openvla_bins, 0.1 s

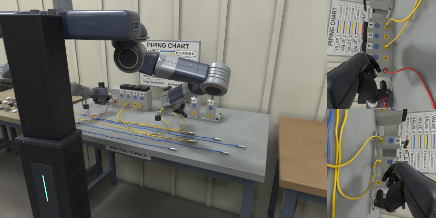R 110 26 1274, 66 50 56, -37 -42 83, 12, tips 17 28 107, 17 67 108, 6 43 74, -10 40 66, -21 39 59. L -373 -47 1484, -4 39 92, -94 31 -17, 12, tips 17 -28 107, 17 -67 108, 6 -44 74, -10 -40 66, -22 -39 60. Base. Camera 1366, 0 -94 -33

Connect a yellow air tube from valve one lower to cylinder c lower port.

131 131 122 127 140 135 32 128 128 128 128 128 128 128 128 128 128 128 128 128 128 128 110 127 131 125 116 125 34 128 128 128 128 128 128 128 128 128 128 128 128 128 128 128 128 128 128
